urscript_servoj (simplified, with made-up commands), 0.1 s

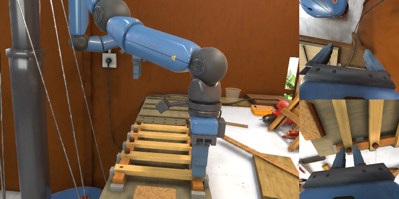R joints 50 35 43 0 -78 -38, 424 -632 75, 0 0 -100, 22 98 0, 25. L joints 18 -9 114 0 -105 -30, 364 304 137, 0 -1 -100, 21 98 -1, 94. Torso joints 814. Base. Camera 241 -1128 349, 13 96 -24, 99 -13 4
right: servoj([0.8793, 0.6067, 0.7530, -0.0006, -1.3610, -0.6592])
right: rq_move(186)
left: servoj([0.3082, -0.1512, 1.9835, 0.0054, -1.8371, -0.5229])
left: rq_move(1)
set_torso([0.814])
set_base([0.000, 0.000, 0.0000])

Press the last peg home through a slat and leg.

right: servoj([0.8794, 0.6087, 0.7485, -0.0005, -1.3588, -0.6593])
left: servoj([0.3072, -0.1511, 1.9832, 0.0051, -1.8369, -0.5220])
set_base([0.000, 0.000, 0.0001])
